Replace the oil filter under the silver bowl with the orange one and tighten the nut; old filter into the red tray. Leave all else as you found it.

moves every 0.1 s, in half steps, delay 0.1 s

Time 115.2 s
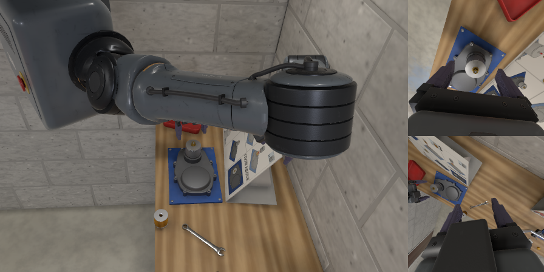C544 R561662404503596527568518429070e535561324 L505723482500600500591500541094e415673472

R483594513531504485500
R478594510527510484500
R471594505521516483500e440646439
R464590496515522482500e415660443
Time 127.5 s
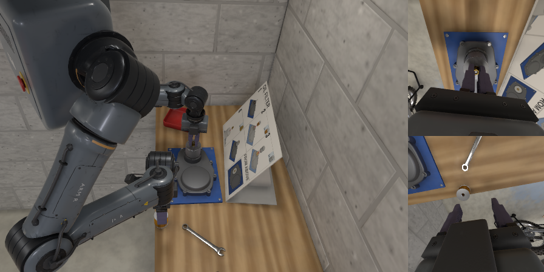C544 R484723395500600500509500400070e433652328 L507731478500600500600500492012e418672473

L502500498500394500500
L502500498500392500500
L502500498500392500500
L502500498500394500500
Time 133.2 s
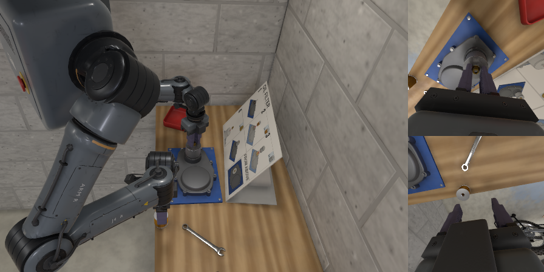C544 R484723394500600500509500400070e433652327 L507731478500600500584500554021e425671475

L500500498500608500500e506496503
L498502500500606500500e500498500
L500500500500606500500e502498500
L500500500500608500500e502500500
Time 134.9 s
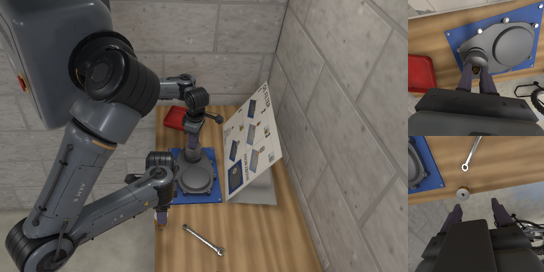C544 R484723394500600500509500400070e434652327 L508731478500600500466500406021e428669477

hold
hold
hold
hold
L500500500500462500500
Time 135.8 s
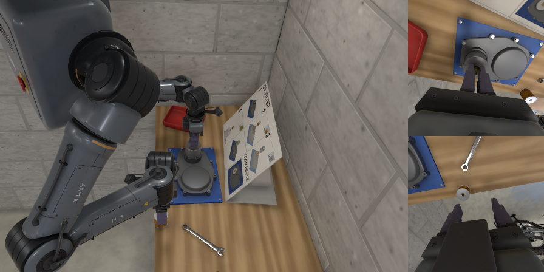C544 R484723394500600500509500400070e434652327 L508731478500600500524500403012e425670475

L500500500500392500500
L500500500500392500500
L500500498500394500500
L500500498500394500500
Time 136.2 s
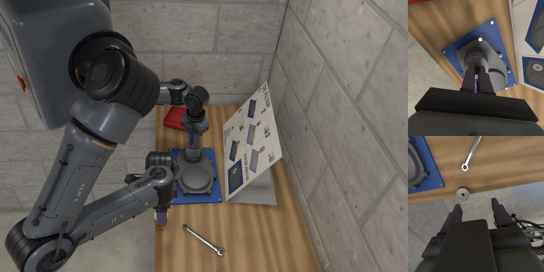C544 R484723394500600500509500400070e434652327 L507731478500600500588500453012e420672473

L500500498500392500500
L500500498500392500500
L502500498500394500500
L502500498500394500500
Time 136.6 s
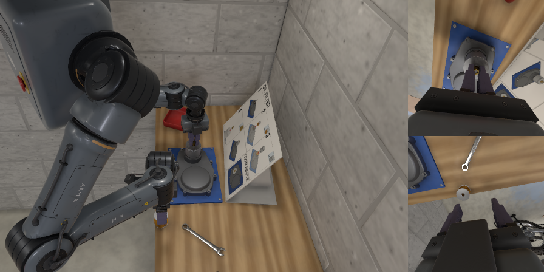C544 R484723394500600500509500400070e434652327 L507731478500600500594500534012e418673472

L502500498500394500500
L502500498500394500500
L502500498500392500500
L502500498500392500500
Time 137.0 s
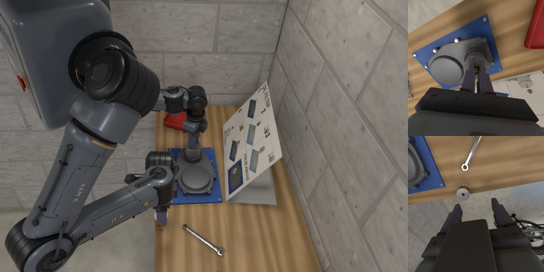C544 R484723394500600500509500400070e434652327 L507731478500600500538500592012e417673472

L502500500500394500500
L502500500500394500500
L502500500500394500500
L502500500500394500500e527494497
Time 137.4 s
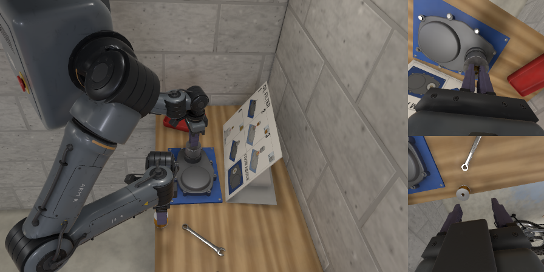C544 R484723394500600500509500400070e434652327 L507731478500600500457500591012e418672472

L502500500500392500500
L502500500500392500500
L502500500500394500500
L502500500500394500500
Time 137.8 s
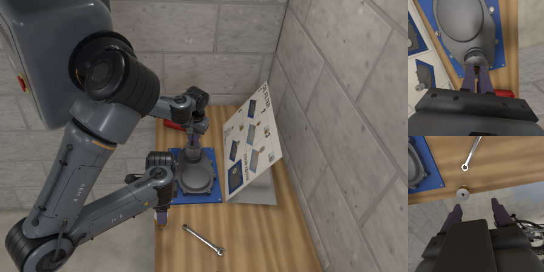C544 R484723394500600500509500400070e433652328 L507731478500600500404500529012e424671472

L502500500500392500500e519492493
L502500500500392500500e507498497
L500500500500394500500e502500500
L500500500500394500500e500500500
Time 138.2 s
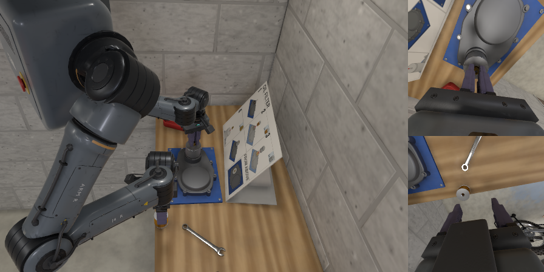C544 R484723394500600500509500400070e433652328 L507731478500600500414500449012e428670470

L500500500500392500500e502498500
L500500500500392500500e500498500
L500500500500394500500e500500502
L500498500500402500500e498500502
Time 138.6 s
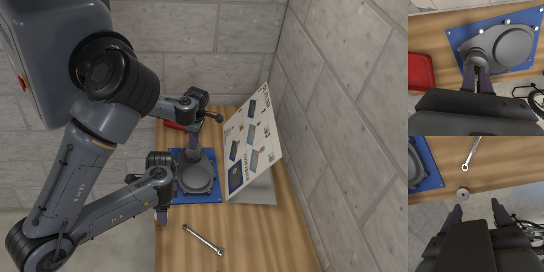C544 R484723394500600500509500400070e433652327 L508731478500600500480500402012e428670470

L500498500500416500500e498500502
L500496500500450500500
L500492500500482500500
hold
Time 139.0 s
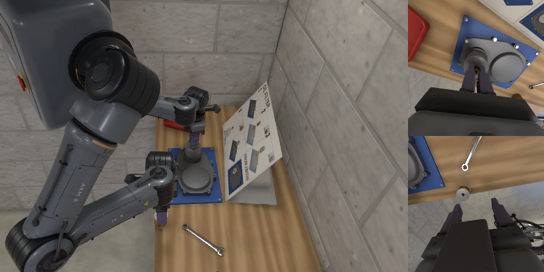C544 R484723394500600500509500400070e434652327 L508730478500600500530500405012e428670471

hold
hold
Le491504505
Le483508507
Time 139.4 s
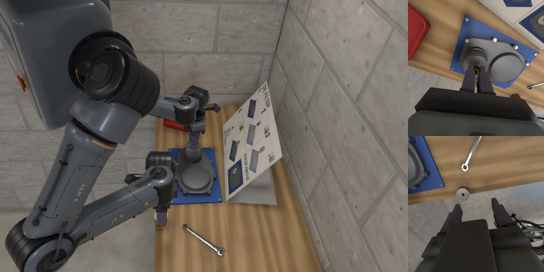C544 R484723394500600500509500400070e434652327 L508729478500600500530500405012e428669471

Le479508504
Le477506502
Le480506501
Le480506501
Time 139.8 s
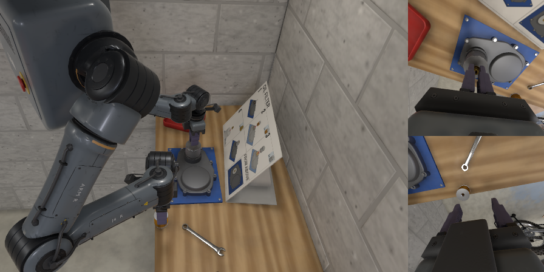C544 R484723394500600500509500400070e433652328 L508729478500600500530500405012e424671473

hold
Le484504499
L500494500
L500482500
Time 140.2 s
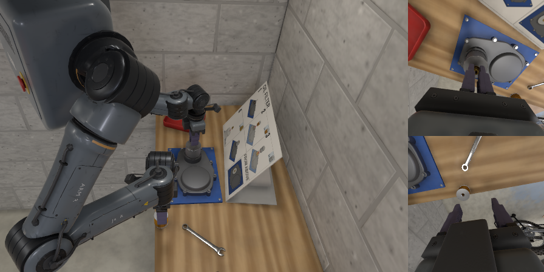C544 R484723394500600500509500400070e433652328 L507729478500600500530500405012e420672473

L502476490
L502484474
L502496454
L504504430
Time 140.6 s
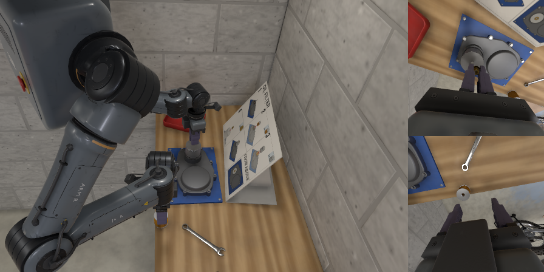C544 R484723394500600500509500400070e433652327 L508726474500600500530500405013e420672474

L503510421
L501514435
L501514458500502500500
L502510476500508500500
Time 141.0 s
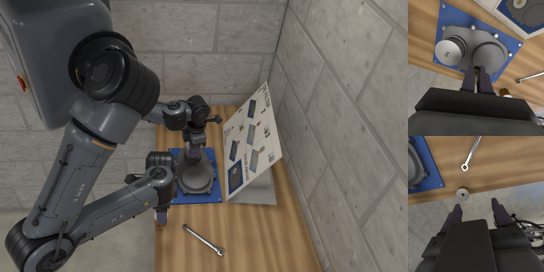C544 R484723394500600500509500400070e433652327 L508728459500600500530500405012e421672470

L500510486498516500500
L500514486498524500500
L501520484500530500500
L501524482500534500500
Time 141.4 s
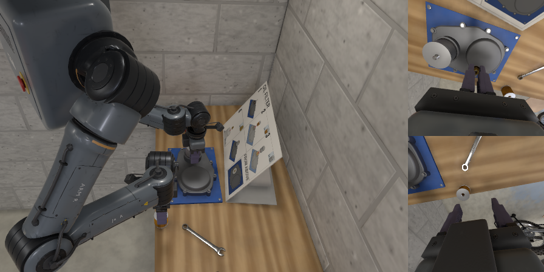C544 R484723394500600500509500400070e433652327 L508731455500600500516500401012e422671467

L501528482500534500500
L499530484500534500500
L500526486500532498500
L502520490500526498500e494502501
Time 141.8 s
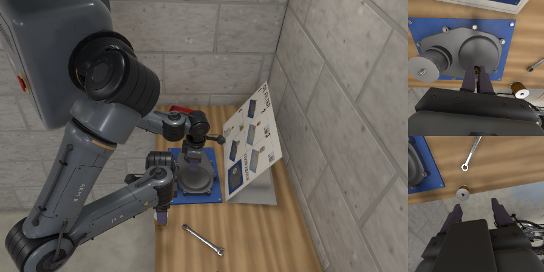C544 R484723394500600500509500400070e433652327 L508737451500600500489500401012e421671464

L501518494500518500500e495502505
L500520498e499500504
L501524496498502500500
L498524498
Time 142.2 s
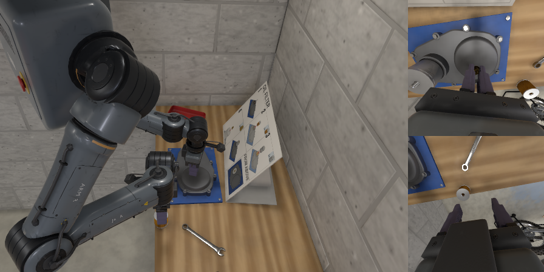C544 R484723394500600500509500400070e433652327 L509742450500600500478500402012e421671465

L498516500500500500514
L500508500
hold
L500502500
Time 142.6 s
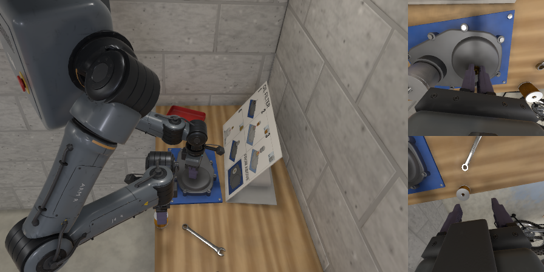C544 R484723394500600500509500400070e434652327 L509745450500600500478500402016e421671464

hold
hold
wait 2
L500484500
L499466504500500500540
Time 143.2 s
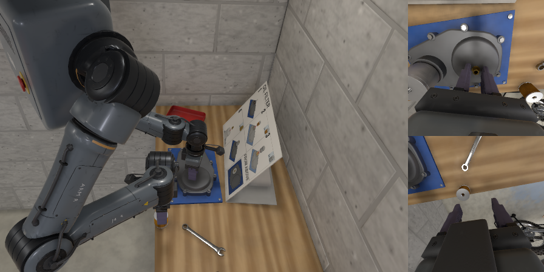C544 R484723394500600500509500400070e434652327 L508745450500600500478500402026e421671464

L500448514500500500540
L500436526500500500540
L498442532500500500540
L499456530500500500540e505500517
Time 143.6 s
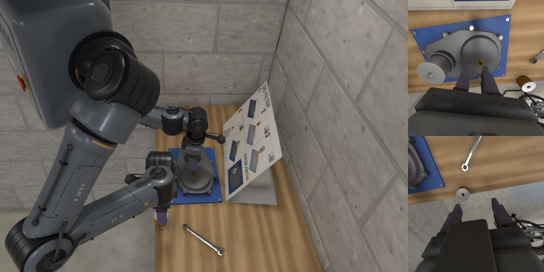C544 R484723394500600500509500400070e434652327 L508734453500600500478500402027e419672467

L500474524500504502536
L501488520500508502500
L499494528502516500500
L497496538500524500500
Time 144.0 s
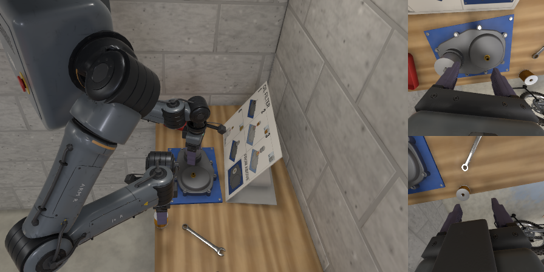C544 R484723394500600500509500400070e433652328 L508727459500600500474500404078e420672469

L498498548500530500500
L497500552500532500500
L497500552500532500500
L498502548500530500500
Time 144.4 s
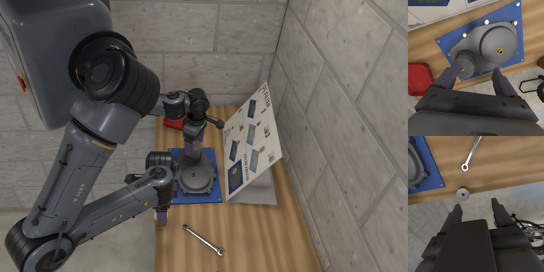C544 R484723394500600500509500400070e433652328 L508727470500600500452500412078e418672472

L498504536500522500500
L501508520500514500500
L500520510500508500500
L501534506
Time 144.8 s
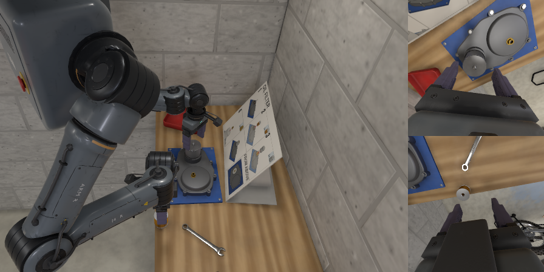C544 R484723394500600500509500400070e433652328 L508728477500600500439499421078e418673473

L499548504
L500554502
L500548500
L500534498
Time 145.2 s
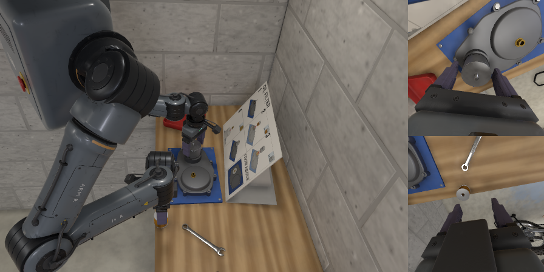C544 R484723394500600500509500400070e433652328 L507739478499600500439499421078e418672471

L500516500
L500504500
hold
L500500500500500500479
hold
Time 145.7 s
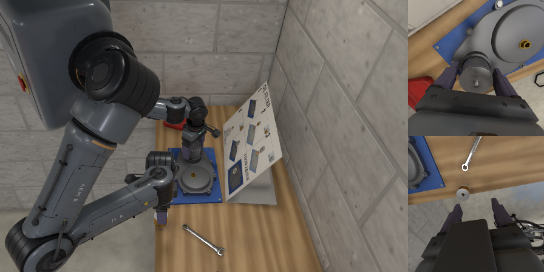C544 R484723394500600500509500400070e433652328 L508742478500600500439499421078e419672470

hold
hold
hold
hold
hold
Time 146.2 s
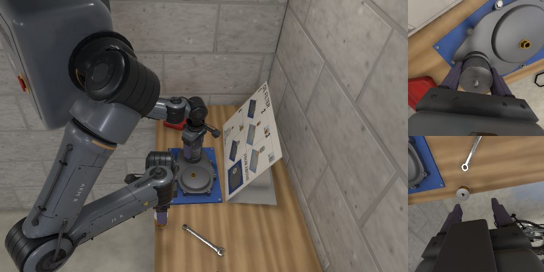C544 R484723394500600500509500400070e433652328 L508742478500600500439499421060e419672470

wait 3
L500484500
L500466500
L500444500
L500428500
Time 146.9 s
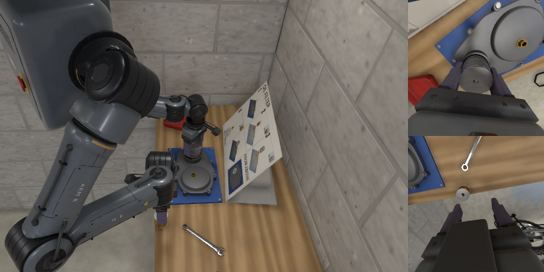C544 R484723394500600500509500400070e433652328 L508740478500600500439500421060e418672471

L505430509
L510446524
L519470544
L528492564
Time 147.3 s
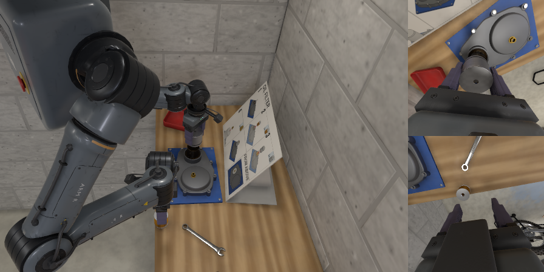C544 R484723394500600500509500400070e433652328 L508726479500600500439500421060e419672474

L532516575
L533538579502502498500
L530554574502504498500
L529562568500504498500
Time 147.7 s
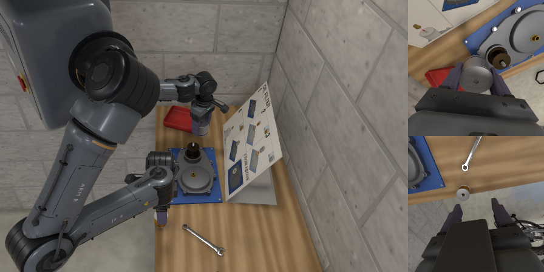C544 R484723394500600500509500400070e433652327 L515727496500600500439500421060e427670477

L523572555500504500500
L518578540
L508574522e531480520
L503562507
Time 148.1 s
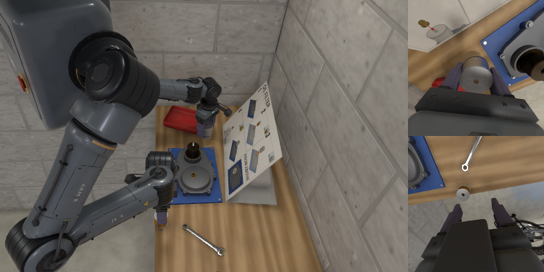C544 R484723394500600500509500400070e434652327 L520743508499600500437499423060e438664481

L500544502
L500524498500500498516
L500510500
L498504502
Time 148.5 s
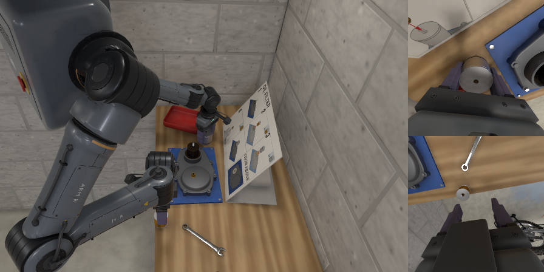C544 R484723394500600500509500400070e433652327 L521753509500600500436500423060e442662483

hold
hold
hold
hold
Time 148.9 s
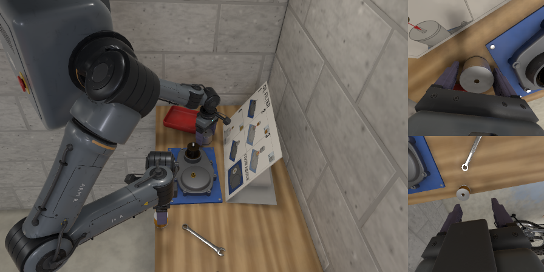C544 R484723394500600500509500400070e433652328 L521754509500600500436500423076e442662483

hold
L500486500
L500468500500500500492
L499446496
L497430491
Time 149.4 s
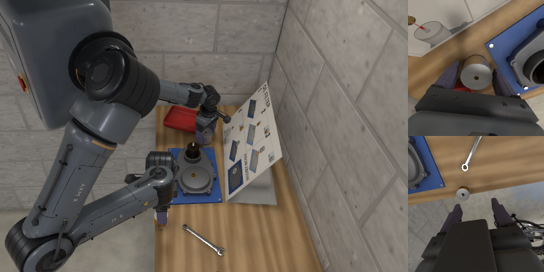C544 R484723394500600500509500400070e433652328 L521750509500600500436500423076e441663482

L490422474
L481424456
L474438439
L470454426
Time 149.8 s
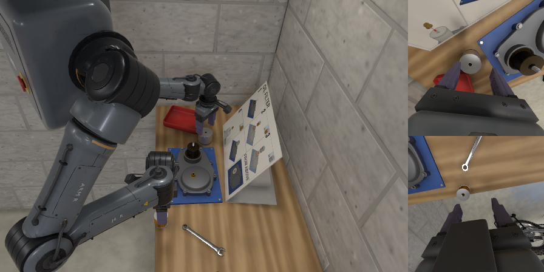C544 R484723394500600500509500400070e433652328 L519734504501600500436501423068e432668479

L466474417500498502500
L464492417500496502500
L470502428500496500500
L477506443500496500500
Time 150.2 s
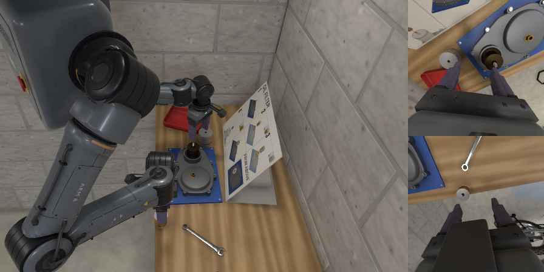C544 R484723394500600500509500400070e433652328 L512727489500600500437500422068e422672475

L486522465
L493540483
L497552493
L500554500
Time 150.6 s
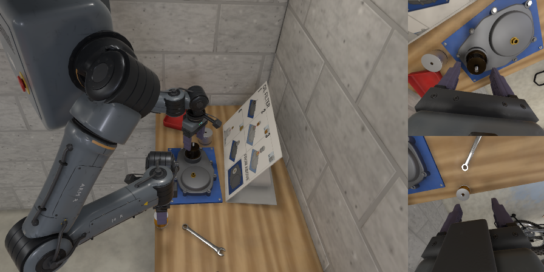C544 R484723394500600500509500400070e433652328 L507732478500600501439500421068e418673472

L502544500
L502532500
L500516500
hold
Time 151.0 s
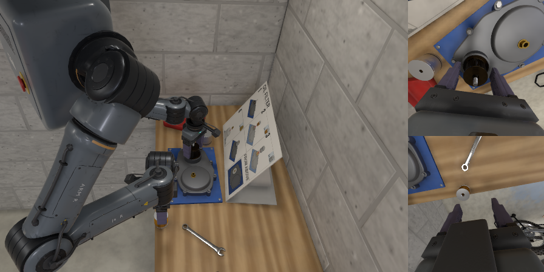C544 R484723394500600500509500400070e433652328 L508742478500600500439500421068e419672470

hold
L500500502500500500478
hold
L500500500
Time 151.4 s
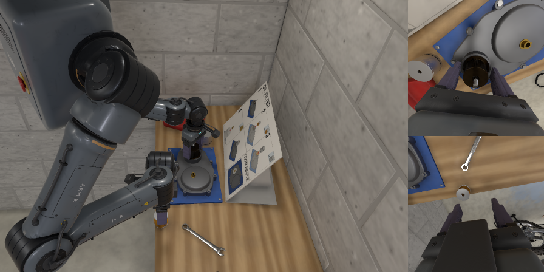C544 R484723394500600500509500400070e433652328 L507742478500600500439500421068e419672470

hold
hold
L500500500500500500497
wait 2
L500484500500500500496
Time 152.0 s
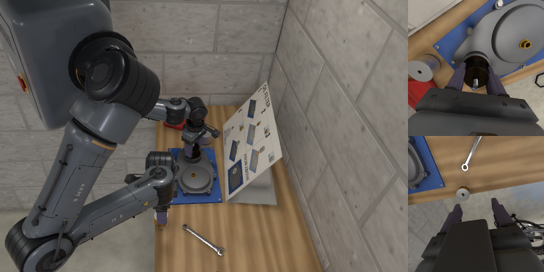C544 R484723394500600500509500400070e433652328 L507742478500600500439500421046e419672470

L500464500500500500509
L500444500
R500502502 L500428500
R501510508 L502430502
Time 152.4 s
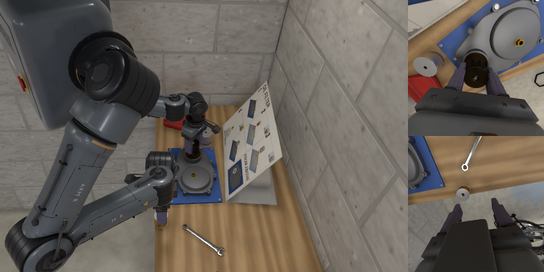C544 R484723394500600500509500400070e433652328 L507735478500600500439500421046e418673471

R499520516 L501446508
R497536528 L498468524
R496550536 L494488546
R497554540 L492502572
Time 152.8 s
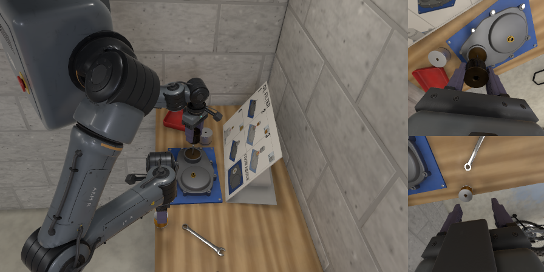C544 R484728398500600500509500400070e445655324 L507723480500600500439500421046e418673475

R495550538502500500500 L489510589
R495538528 L485516597500502500500
R497524516 L487520597
R499512508 L487522597500502500500
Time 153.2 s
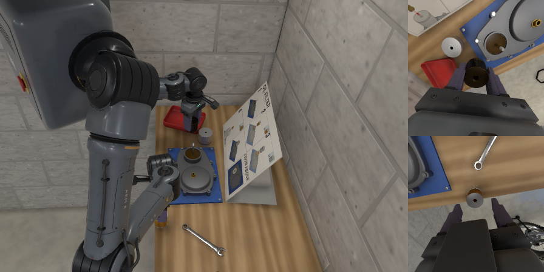C544 R483738405500600500509500400070e464660324 L505724496500600500439500421047e418672477

L487524599500504500500
L487526597
L488528595502502500500
L488538583502502500500
